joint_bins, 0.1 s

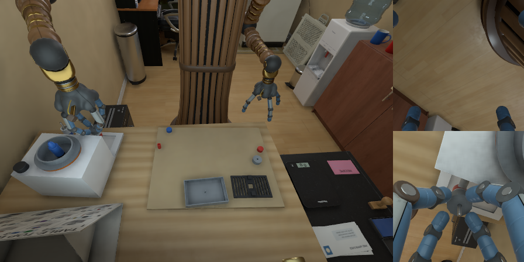R joints 81 79 -103 111 75 -81 148, 558 -484 953, 1 2 -100, -45 -89 -3, 37, tips 0 -27 179, 27 0 179, -2 29 179, -32 -2 180. L joints 0 -46 9 138 0 -92 95, 201 322 752, 0 11 -99, 20 -97 -10, 195, tips 0 110 179, 110 0 179, 0 -110 179, -110 0 179. Torso joints 422. Base. Camera 1036 -112 1492, -65 4 -76, 1 100 4

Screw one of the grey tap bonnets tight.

128 130 130 130 130 125 130 45 128 128 128 128 128 128 129 127 128 129 129 128 128 128 128 128 128 128 128 255 128 128 128 128 128 128 128 128 128 128 128 128 128 128 128 128
